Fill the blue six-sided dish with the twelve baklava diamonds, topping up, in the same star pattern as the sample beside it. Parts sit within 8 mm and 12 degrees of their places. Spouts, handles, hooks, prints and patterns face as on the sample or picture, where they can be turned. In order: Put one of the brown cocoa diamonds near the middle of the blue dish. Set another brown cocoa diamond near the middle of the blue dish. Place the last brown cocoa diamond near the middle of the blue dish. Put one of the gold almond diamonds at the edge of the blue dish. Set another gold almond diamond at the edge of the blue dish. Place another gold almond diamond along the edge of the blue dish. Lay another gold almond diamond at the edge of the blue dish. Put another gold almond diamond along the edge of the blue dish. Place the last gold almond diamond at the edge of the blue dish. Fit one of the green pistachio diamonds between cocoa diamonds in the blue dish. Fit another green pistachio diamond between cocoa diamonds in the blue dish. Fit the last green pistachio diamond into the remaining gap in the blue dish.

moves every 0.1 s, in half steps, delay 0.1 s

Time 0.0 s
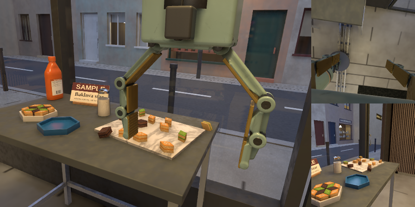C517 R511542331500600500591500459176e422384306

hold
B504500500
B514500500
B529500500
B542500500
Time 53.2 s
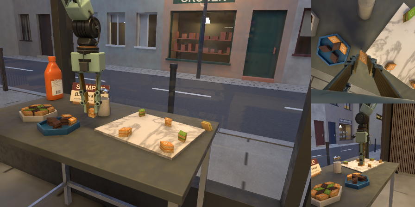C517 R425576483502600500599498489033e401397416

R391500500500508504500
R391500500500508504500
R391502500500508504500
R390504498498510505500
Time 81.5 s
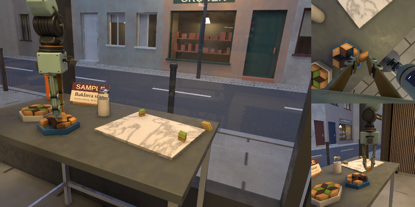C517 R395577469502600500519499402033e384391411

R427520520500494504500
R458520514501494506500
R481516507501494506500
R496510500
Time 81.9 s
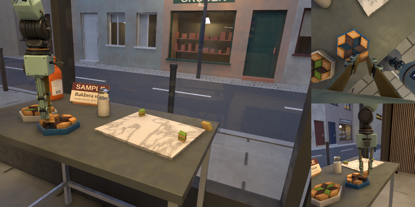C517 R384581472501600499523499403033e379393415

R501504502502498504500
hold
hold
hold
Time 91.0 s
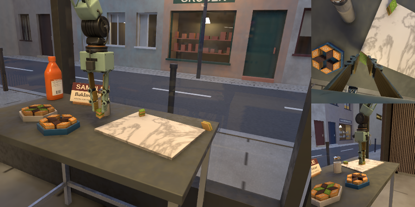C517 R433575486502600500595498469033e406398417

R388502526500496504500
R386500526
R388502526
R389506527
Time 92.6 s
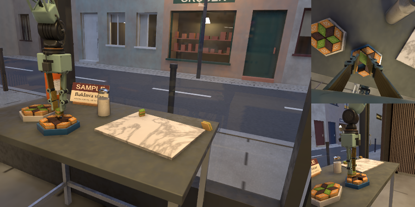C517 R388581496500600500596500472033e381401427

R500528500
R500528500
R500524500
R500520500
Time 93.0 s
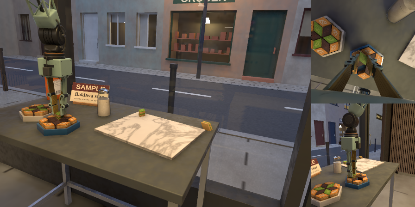C517 R388587496500600500596500472033e382404431

R499514498
R500508500
R500504500
hold
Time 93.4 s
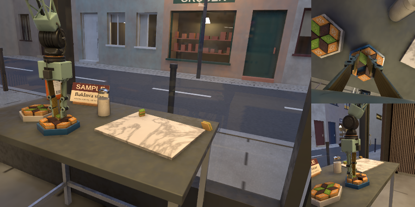C517 R388589496500600500596500472033e382405432

hold
R500500500500500500505
hold
hold
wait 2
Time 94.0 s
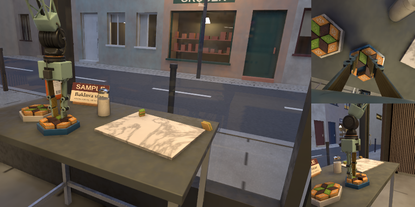C517 R388588496500600500596500473038e382405432

hold
R500482500
R507464501
R538456506500496500500
R575466513500490500507
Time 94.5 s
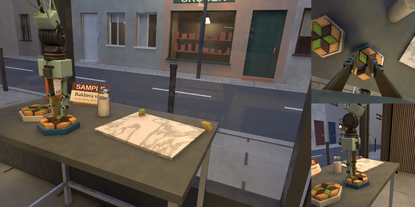C517 R389584496500600500596500473038e383402428

R598478519498486501500
R603488519498486501500
R602496522500488500500
R603500524501488497500
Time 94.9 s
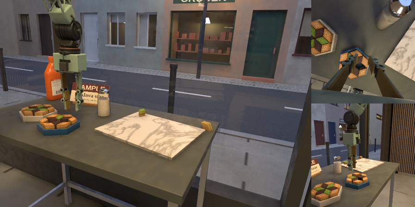C517 R409579500499600500598501482045e396404428

R601500524501488497500
R601502529501486497500
R601502533501486497500
R598500537502488495500
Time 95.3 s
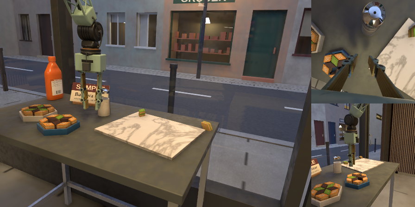C517 R430579506498600499600502492045e408409431

R595502540502488495500
R594500543503488496500
R593502546501486497500
R592502549501486497500
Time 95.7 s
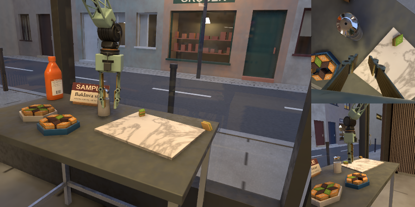C517 R450579514498600499600502501045e419416435

R591502554503488496500
R590504557503488496500
R588506557503486496500
R585512556503486496500
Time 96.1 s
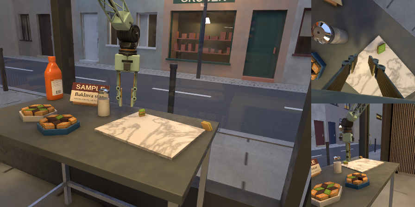C517 R469579525498600499599502511045e429428441

R573516549503488496500
R558520541505488496500
R535522527505490496500
R515516513505492496500
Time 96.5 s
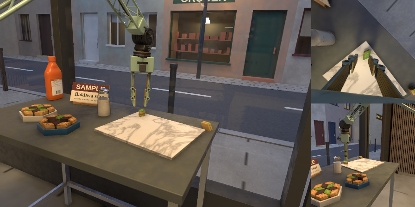C517 R483583534498600499598502520045e436438447

R503510505503496496500
hold
R498500501
hold
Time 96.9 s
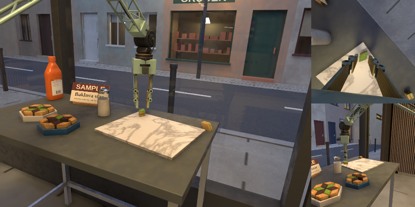C517 R484585536500600500597501522045e436439447

hold
hold
R498516501500498500500
R498528501
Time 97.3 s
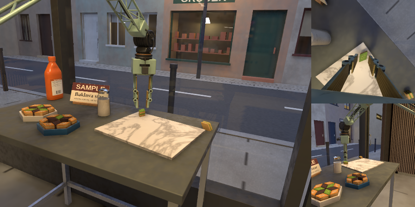C517 R484584535500600500597500522045e436439447

R500530500
R500518500
R500508500
R500506500
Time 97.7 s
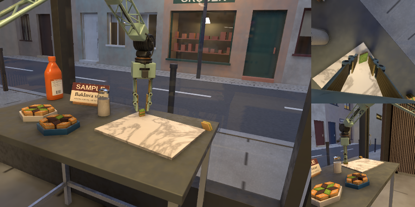C517 R484590536500600500597500523045e437441449

hold
R500500500500500500487
hold
hold
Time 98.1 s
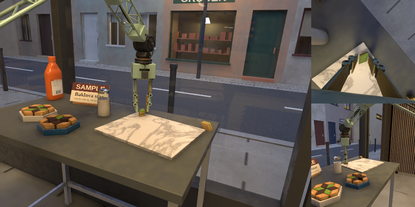C517 R484590535500600500597500523045e437441449

hold
hold
hold
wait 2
R499480498
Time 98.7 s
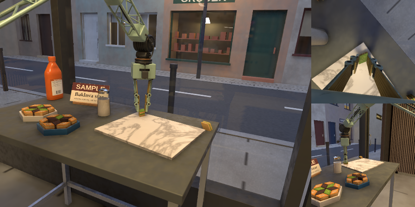C517 R484590536500600500597500523032e437441449

R496460495
R475440485500504500500
R451438473500510500500
R429450459500512500500
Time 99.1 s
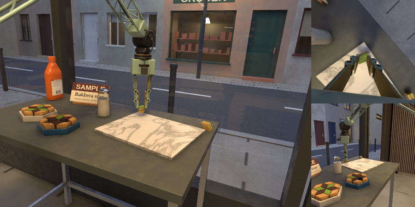C517 R481582534500600500598500521032e432432444

R417468449498512501500
R413486444498512501500
R409494446496512502500
R409496444496512502500
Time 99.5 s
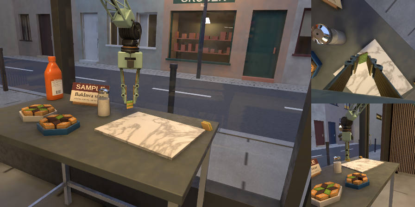C517 R464576523501600501599499512032e421418436

R410500448497512504500
R410500448497512504500
R408500449497512504500
R407500450496512502500
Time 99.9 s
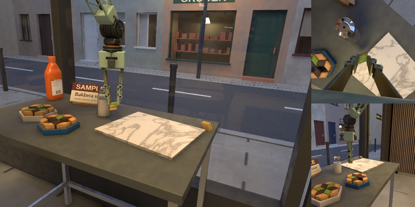C517 R445575512501600502600499503032e411409430

R407498450496512502500
R408500451497512504500
R406500452497512504500
R406500452497512504500
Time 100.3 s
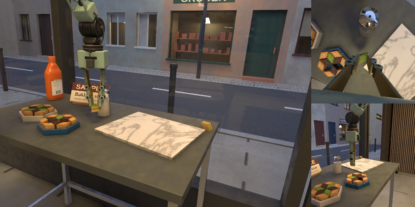C517 R425575501501600501600499494032e400402424

R404500453497512504500
R407500454497512504500
R406502457497512504500
R406504457497512504500
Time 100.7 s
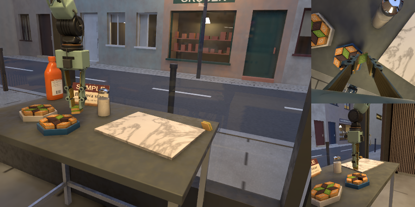C517 R405575491502600501599499485032e389396419

R407508459497512504500
R417516462497512504500
R434520470497510504500
R463520483497510504500
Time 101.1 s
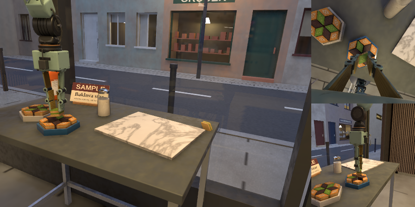C517 R387578483502600501597498476032e379394418

R483516493498508505500
R496510500
hold
hold
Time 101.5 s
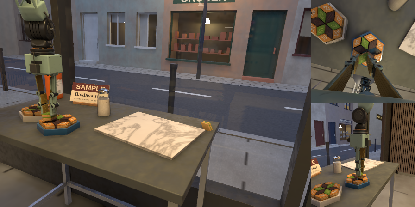C517 R384580481500600500596500472032e379395419

R500500500500500500500
hold
R500500500
hold
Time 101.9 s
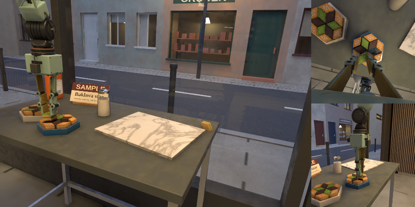C517 R384580481500600500596500472032e379395419

R500504500
R500512500
R500520500
R501526502
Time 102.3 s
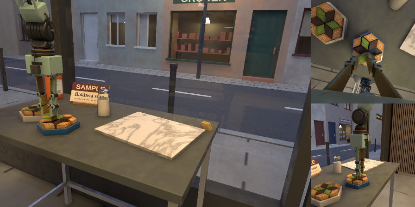C517 R384583481500600500596500472032e379397421

R500526500
R500524500
R500518500
R500512500
